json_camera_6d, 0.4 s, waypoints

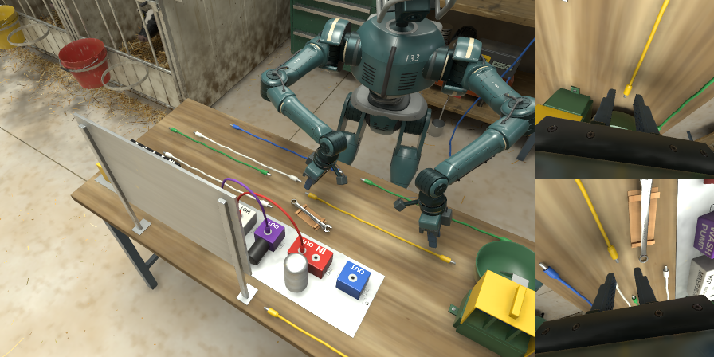R 141 14 1258, -21 54 82, -65 55 -52, 30. L 473 170 1099, 29 76 58, 49 -64 59, 30. Base. Camera 1889, -6 -65 -76
{"right": {"position": [0.141, 0.014, 1.258], "rotation": [0.733, 0.639, -0.234, -0.648, 0.552, -0.524], "gripper": 0.030}, "left": {"position": [0.473, 0.170, 1.099], "rotation": [-0.821, -0.117, 0.559, 0.494, -0.638, 0.591], "gripper": 0.030}, "base": [0.000, 0.000, 0.000]}

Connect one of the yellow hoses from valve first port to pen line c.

{"right": {"position": [0.164, 0.013, 1.257], "rotation": [0.767, 0.638, -0.064, -0.577, 0.643, -0.503], "gripper": 0.030}, "left": {"position": [0.504, 0.174, 1.093], "rotation": [-0.718, -0.087, 0.691, 0.564, -0.655, 0.503], "gripper": 0.030}, "base": [0.000, 0.000, 0.000]}
